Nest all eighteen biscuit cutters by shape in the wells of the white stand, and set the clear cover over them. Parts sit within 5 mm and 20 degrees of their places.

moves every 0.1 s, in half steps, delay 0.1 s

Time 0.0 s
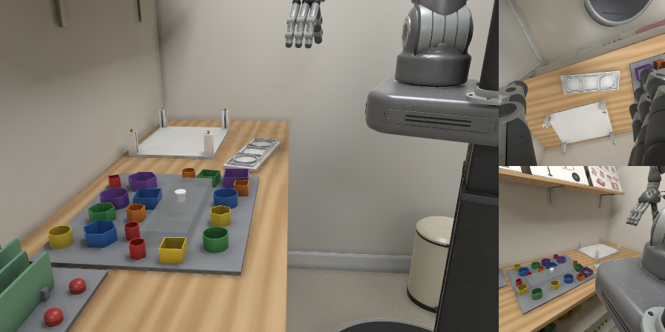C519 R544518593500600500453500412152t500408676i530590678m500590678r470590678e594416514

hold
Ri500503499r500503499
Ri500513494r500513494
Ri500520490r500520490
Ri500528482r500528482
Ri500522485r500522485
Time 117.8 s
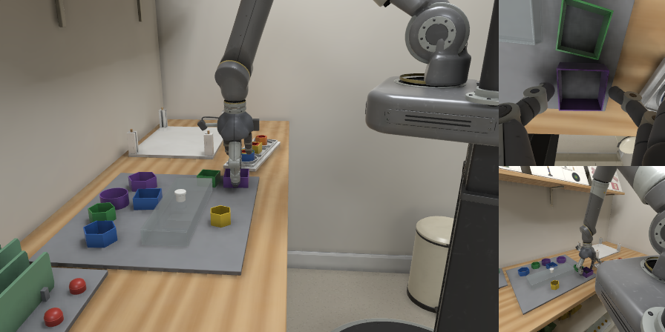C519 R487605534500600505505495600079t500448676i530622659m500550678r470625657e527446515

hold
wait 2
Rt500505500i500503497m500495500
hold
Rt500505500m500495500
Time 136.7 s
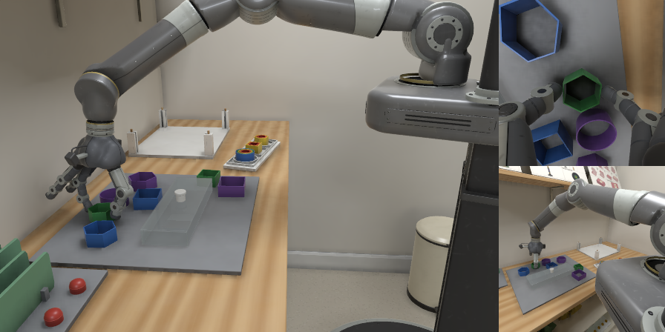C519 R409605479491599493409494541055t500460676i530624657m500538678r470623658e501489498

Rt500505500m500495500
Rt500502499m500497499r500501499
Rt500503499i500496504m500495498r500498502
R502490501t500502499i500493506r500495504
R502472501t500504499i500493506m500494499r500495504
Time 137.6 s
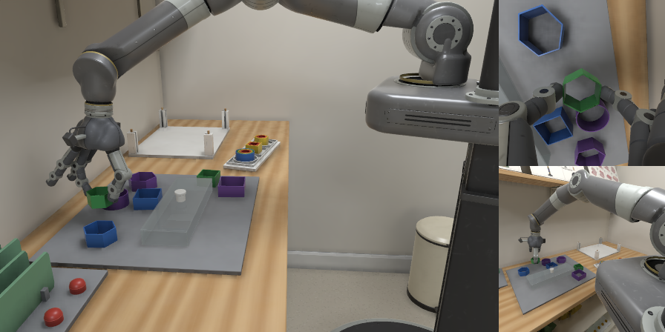C519 R410591482490599493409494541050t500462675i530615665m500535678r470613667e505478500

R553460577499498497500e537438561
R560482588i500497502
R563496587i500496503
R563500587
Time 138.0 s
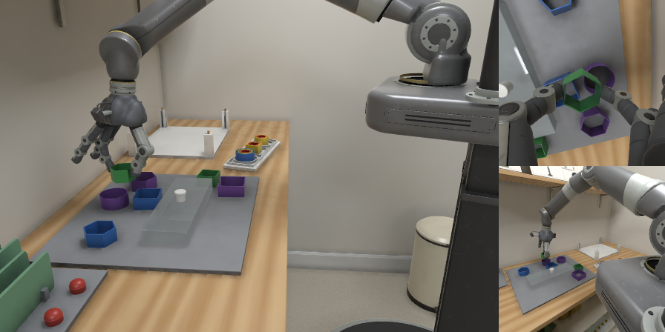C519 R421585497491599493408494540050t500462675i530613666m500535678r470612668e511467510

R563500587498498499500
R564500590
R564500590501498498500
R562500589
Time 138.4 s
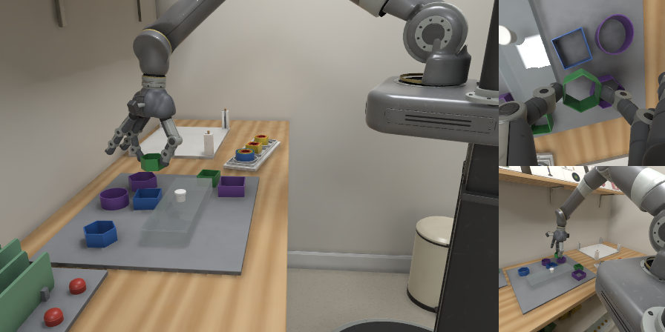C519 R437585519491599492408494538050t500462675i530610668m500535678r470612668e523457525

R563500587e545482552
R562498589
R562500589498498499500
R562500589
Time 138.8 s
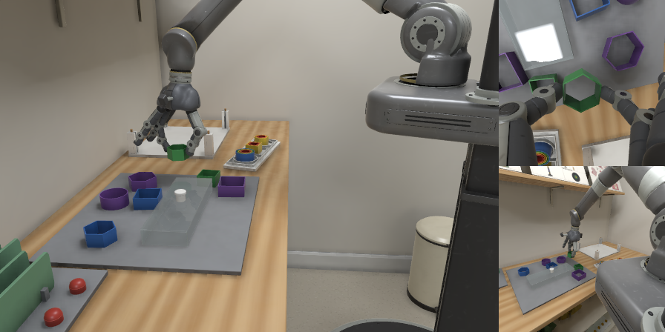C519 R450585538491599492407494538050t500462675i530610668m500535678r470612668e533454536

R562500589
R563500587501500498500
R563500587501498498500
R563500587
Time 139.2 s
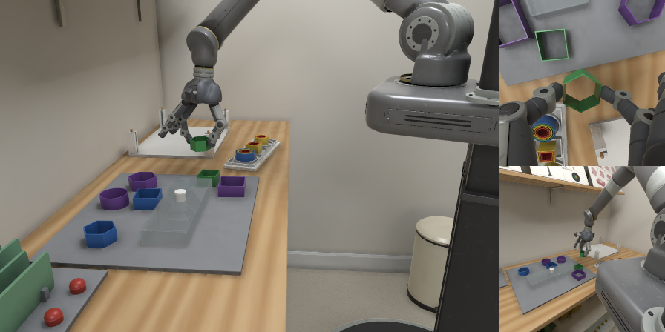C519 R464585558491599492407495536050t500462675i530610668m500535678r470612668e543452545

R562500589
R562500589
R562500589e548508540
R562500589501498498500
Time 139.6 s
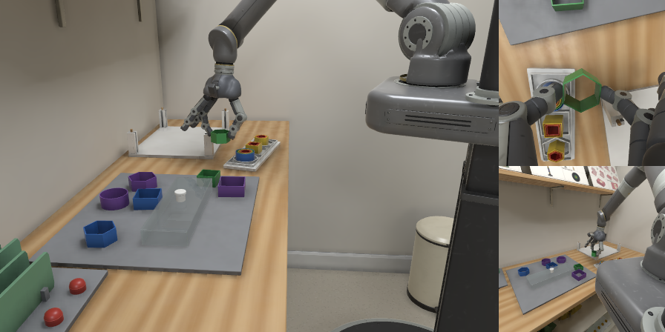C519 R478585578491599492407495536050t500462675i530610668m500535678r470612668e553452553

R562500589
R560500588
R561500586500500500500
R563500587500498500500
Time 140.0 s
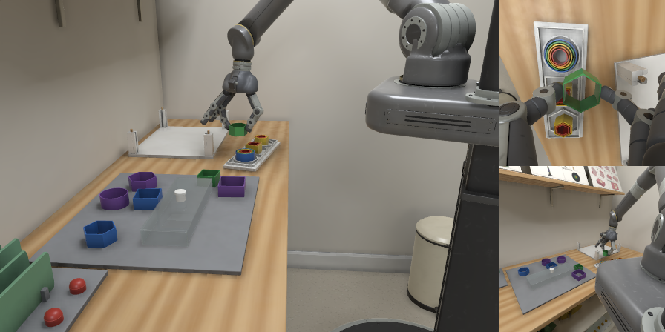C519 R492585597492599492406495535050t500462675i530610668m500535678r470612668e562455560

R563502587
R560504588
R554514579
R545526564500498500500
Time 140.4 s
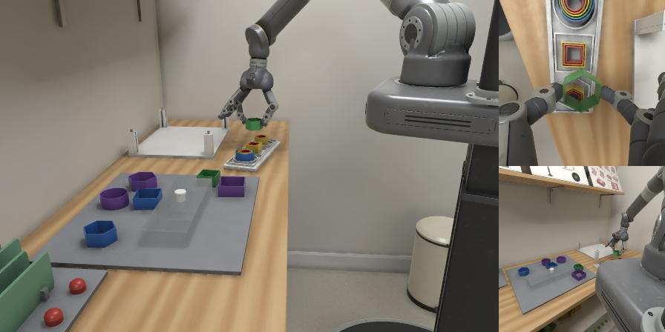C519 R505587616492599492406495534050t500462675i530610668m500535678r470612668e570460567

R531532541
R513530520e510526518
R503522507e505516510
R500510500
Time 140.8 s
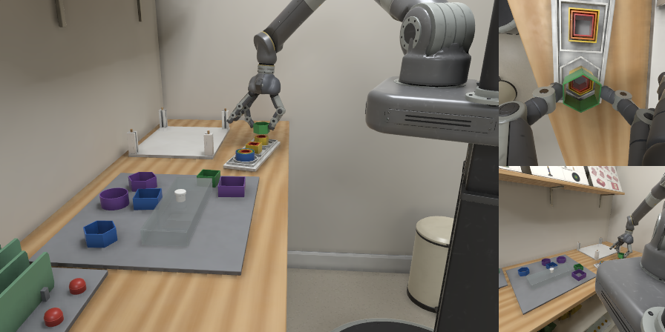C519 R509593622492599492406495533050t500462675i530610668m500535678r470612668e572466571

hold
hold
hold
R500506500
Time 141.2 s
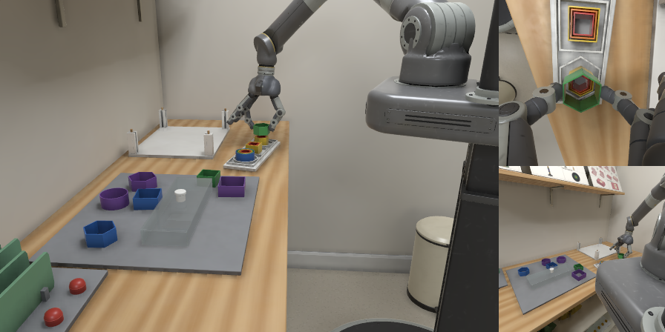C519 R509593622492599492406495533050t500462675i530610668m500535678r470612668e572466571

R498512499501500503500
R498518499
R500520500
R500522500
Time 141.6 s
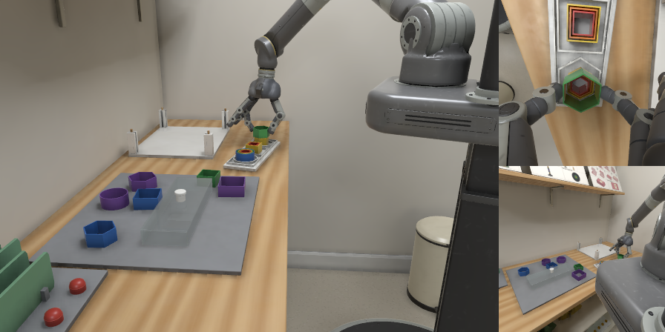C519 R509597622491599492406494533050t500462675i530610668m500535678r470612668e572468572

R500526500
R500526500
R500522500
R500516500
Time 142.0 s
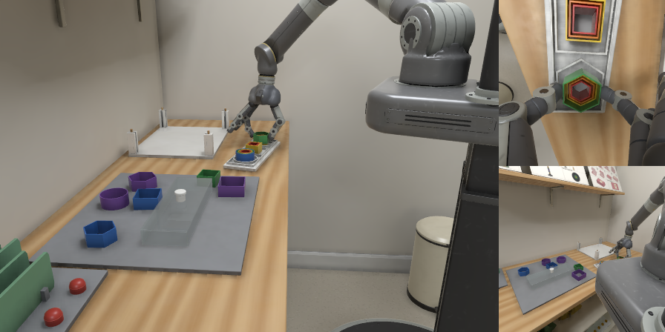C519 R509602622491599492406494533050t500462675i530610668m500535678r470612668e571472573

R500510500
R500504500
hold
hold
hold
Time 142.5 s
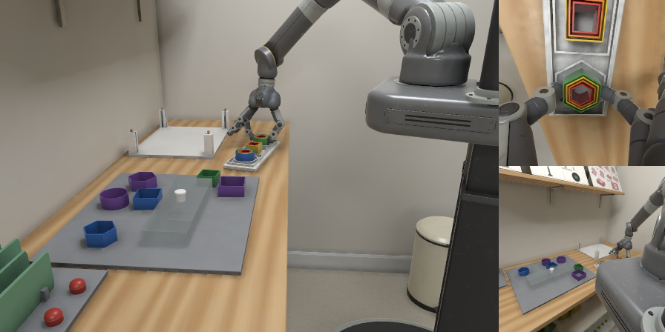C519 R509604622491599492406494533050t500462675i530610668m500535678r470612668e570472574

Rt500502500m500497500r500502499
Rt500499500m500499500r500501500
Rt500498500m500501500
Rt500497500m500503500
Rt500496500m500504500
Rt500495500i500504497m500505500r500504497
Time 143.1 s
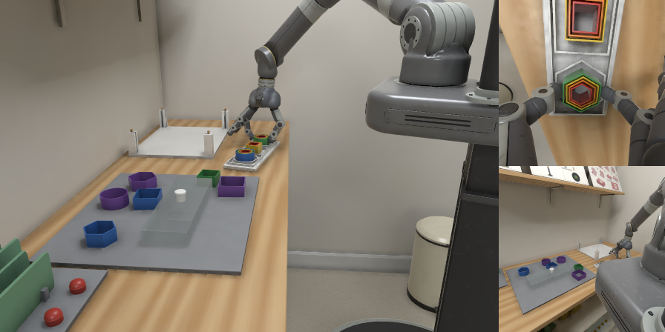C519 R509604622491599492406494533055t500460676i530610668m500538678r470611668e570472574

Rt500496500i500509493m500504500r500508494
Ri500511491r500510492
Ri500510492r500509492
Rm500501500r500505495
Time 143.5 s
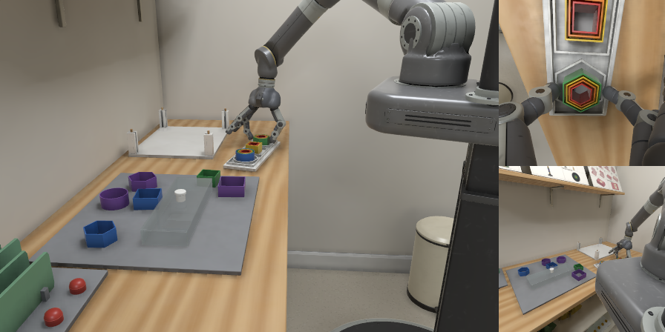C519 R509604622491599492406494533062t500456676i530619662m500542678r470618663e570472574

R500490500i500504497r500505496
R500472500
R498454489498500499500r500505496
R495440471494498501500r500505496
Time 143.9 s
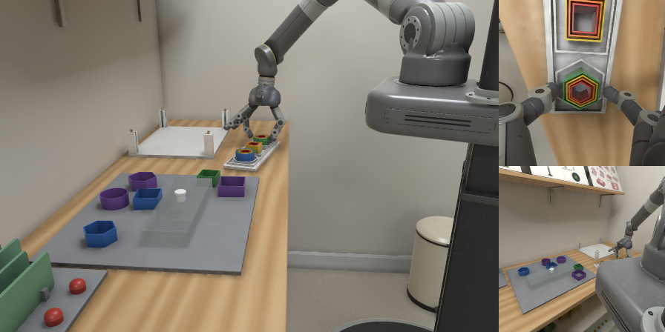C519 R509601622490599492406494533063t500456676i530624657m500542678r470620661e571470573

R490444444492496502500
R489460417492496502500
R482480398489496502500r500502498
R478492393489498502500
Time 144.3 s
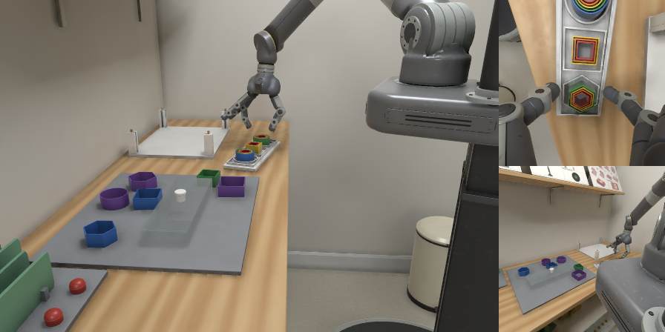C519 R506589607489599487405494531063t500456676i530625657m500542678r470623659e573458567

R477500395489496502500e500478486
R472500395489496502500r500503497e496484488
R468500394489496502500e489488488
R461500397489496502500e481492488
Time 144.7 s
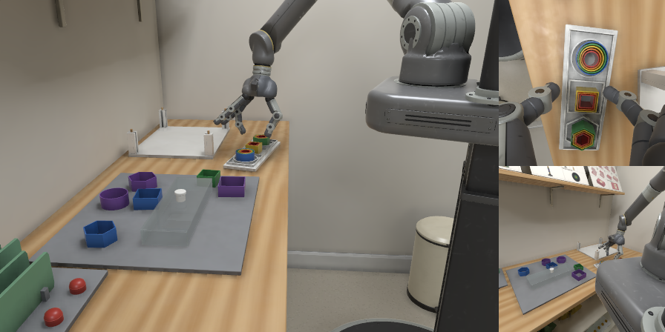C519 R501589584488597479405494529063t500456676i530624657m500542678r470623659e572453563

R455500400489496502500e476498489
R451502405489496502500e472502492
R443502407489496502500e467508493
R439500409491496504500e462512493
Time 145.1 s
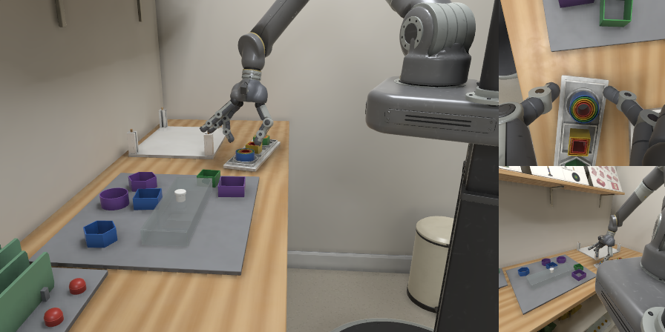C519 R490589562487595472404495527063t500456676i530624657m500542678r470622659e565453561

R434502413491496504500
R429502417489496502500
R433510427489496502500
R443522440492498502500
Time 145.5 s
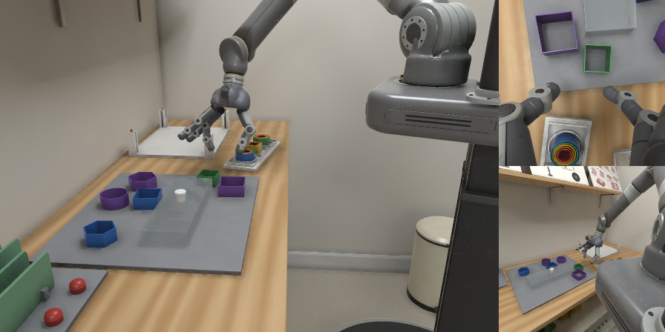C519 R477589545486593465403495525063t500456676i530624657m500542678r470622659e557456559

R460530458493498503500
R478532479
R493524496
R500510500499500502500
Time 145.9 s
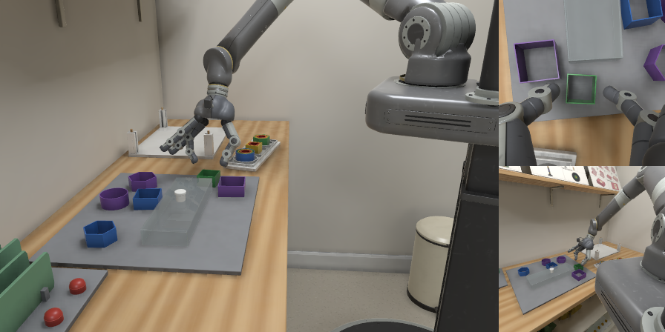C519 R468596535486591460403495523063t500456676i530624657m500542678r470622659e548465559

hold
hold
hold
R500512500
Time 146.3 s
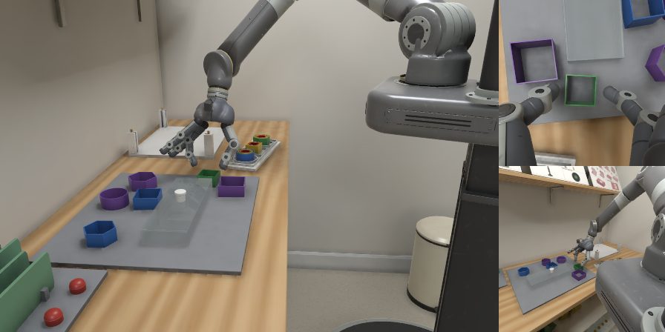C519 R468596535486591460403495523063t500456676i530624657m500542678r470622659e549465560

R500522500
R500530500
R499530502
R500526500
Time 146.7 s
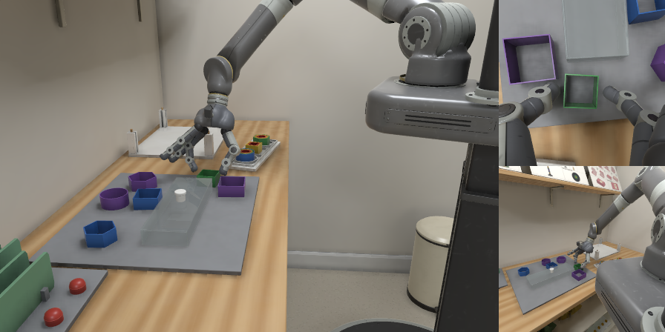C519 R468602535486590460403495523063t500456676i530624657m500542678r470622659e547469561

R501518498
R500508500
R500502500
hold
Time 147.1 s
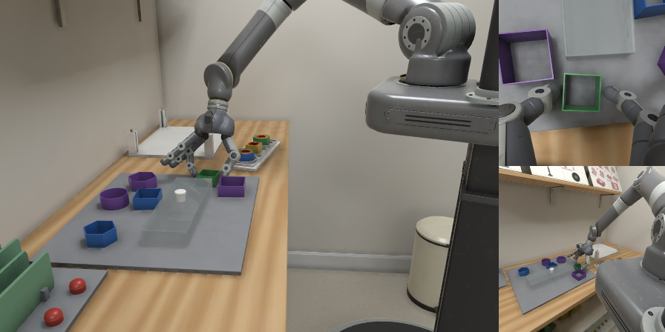C519 R468605535486591460403495523063t500456676i530624657m500542678r470622659e546471561

hold
Rt500505500m500495500r500502498
hold
Rm500495500
Rt500505500m500495500
Rt500505500m500495500
